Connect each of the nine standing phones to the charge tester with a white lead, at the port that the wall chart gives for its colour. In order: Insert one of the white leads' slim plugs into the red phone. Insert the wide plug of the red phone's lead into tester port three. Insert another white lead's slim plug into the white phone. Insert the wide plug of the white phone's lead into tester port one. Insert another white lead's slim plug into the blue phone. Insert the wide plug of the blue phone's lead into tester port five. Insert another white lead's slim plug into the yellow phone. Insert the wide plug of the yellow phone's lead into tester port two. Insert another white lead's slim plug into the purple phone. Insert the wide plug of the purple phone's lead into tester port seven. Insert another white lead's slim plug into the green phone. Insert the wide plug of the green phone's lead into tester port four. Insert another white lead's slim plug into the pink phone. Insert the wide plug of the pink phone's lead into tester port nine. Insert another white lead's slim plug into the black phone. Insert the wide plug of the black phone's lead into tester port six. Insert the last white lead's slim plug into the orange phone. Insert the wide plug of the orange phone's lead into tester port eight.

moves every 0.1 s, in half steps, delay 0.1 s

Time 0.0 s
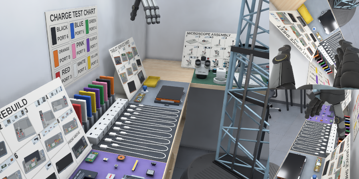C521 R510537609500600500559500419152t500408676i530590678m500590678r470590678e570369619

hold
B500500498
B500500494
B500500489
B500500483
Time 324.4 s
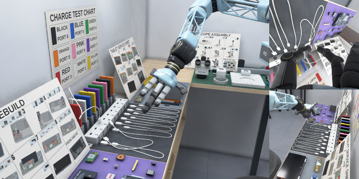C521 R514610482446570453499444417019t500478676i530623659m500520678r470625657e599511607

R520500495504490491500e481426470
R521496497504490491500e484426468
R520496498505492493500e483426466
R519494496505492493500e483426461
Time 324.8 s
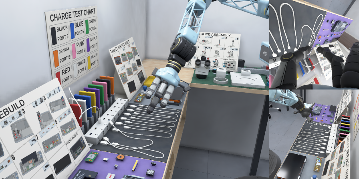C521 R518610481453574452502446416019t500478676i530623659m500520678r470625657e595497601

R518494499505492493500e486426459
R516492500503494494500e488426459
R515490503503494494500e490428458
R514488501503494494500
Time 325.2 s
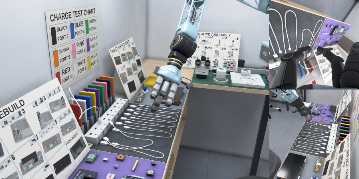C521 R522608481459577452504449414019t500478676i530623659m500520678r470625657e593483594

R513486502503496494500
R511484503504496495500
R511484503504496495500
R509482504504496495500
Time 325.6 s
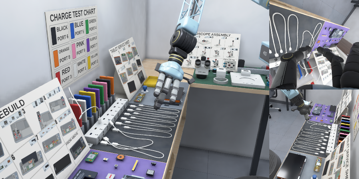C521 R525605481463580453505451413019t500478676i530623659m500520678r470625657e592470586

R506480503504496495500
R506480503
R506480503502498496500
R505480504
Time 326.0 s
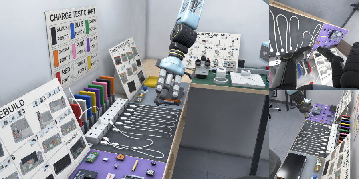C521 R527601482466582454506453412019t500478676i530623659m500520678r470625657e593458577

R503478501
R504478502503500498500
R502478503
R502478499
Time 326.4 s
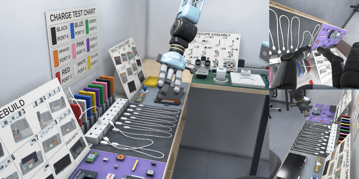C521 R527596483468583455506454411019t500478676i530623659m500520678r470625657e595448569

R501480502
R501480502502498499500
R499482498
R499482498
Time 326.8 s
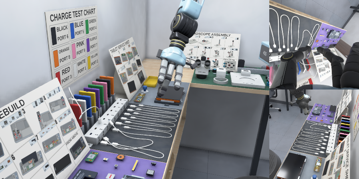C521 R528592483468584455506455411019t500478676i530623659m500520678r470625657e597441562

R501484502
R501484502
R501488497
R500488500
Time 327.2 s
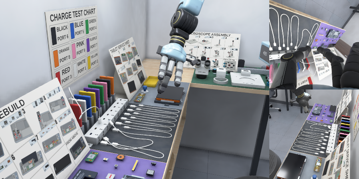C521 R528589483468584456506455411019t500478676i530623659m500520678r470625657e599435556

R500490500
R499492498
hold
R499498503500502500500
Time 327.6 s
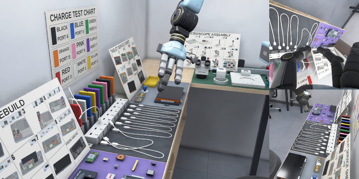C521 R528587482468584456506455411019t500478676i530623659m500520678r470625657e600433553

R501498502
hold
hold
hold
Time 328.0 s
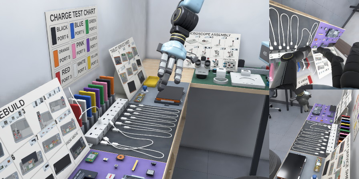C521 R528587483468584456505455411019t500478676i530623659m500520678r470625657e601432553

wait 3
R500502500
R500504500499502498500
R500506500500504496500
R501508497500506496500
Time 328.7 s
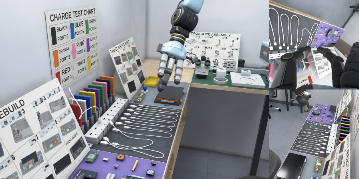C521 R528587483468584456505455411019t500478676i530623659m500520678r470625657e600433553

R501508497500506496500
R500510500500506496500
R500510500500508496500
R500512500499508494500e489498476
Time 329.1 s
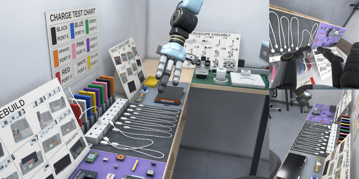C521 R528589482469585457499454411019t500478676i530623659m500520678r470625657e598433550

R500512500501508493500e486494467
R500512496501510493500e486496471
R501514497500512491500e486500476
R501516502500512491500e485500474
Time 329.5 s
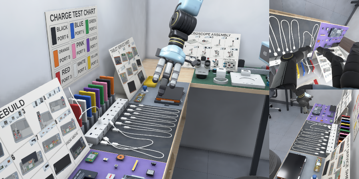C521 R528591482471586458491454412019t500478676i530623659m500520678r470625657e596433546

R500516500500512491500e483500470
R499516498501514493500e482500469
R498516501501516493500e484500468
R498516501500516491500e483500466
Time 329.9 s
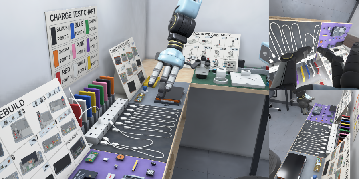C521 R527595482472588461479455413019t500478676i530623659m500520678r470625657e592433540

R497516502500516491500e484500463
R494516501502516492500e484500463
R495516503502518492500e486500462
R495516503502520492500e486500459
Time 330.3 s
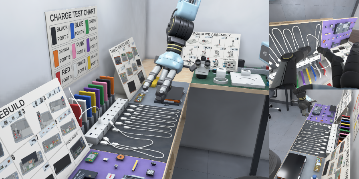C521 R527599483473589464466456417019t500478676i530623659m500520678r470625657e589433533

R495514503501520493500e486500459
R495512503502520495500e487498457
R492512502503518494500e489498456
R490510503503518494500e489500456
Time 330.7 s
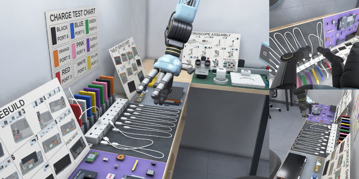C521 R525602483473591468452459423019t500478676i530623659m500520678r470625657e586433525

R489508504502520495500e491500455
R490508503501520497500e492500454
R492508502502518496500e494500453
R492506502502518496500e494498453
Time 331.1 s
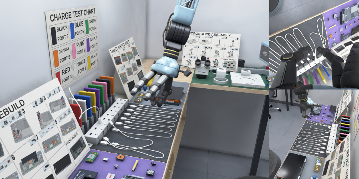C521 R523604484473592473440461430019t500478676i530623659m500520678r470625657e583433515

R490504503502518499500e496498452
R492504502502516499500e496500452
R494502501502514499500e498500451
R494500501501514502500e499500450
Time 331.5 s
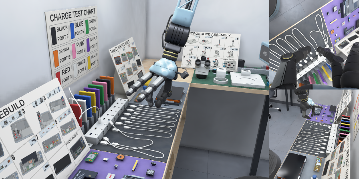C521 R521605485471593477430463439019t500478676i530623659m500520678r470625657e582433506

R494500501501512502500e502502451
R493500499501510502500e502502451
R493498499501510502500e503502452
R493498499502508503500
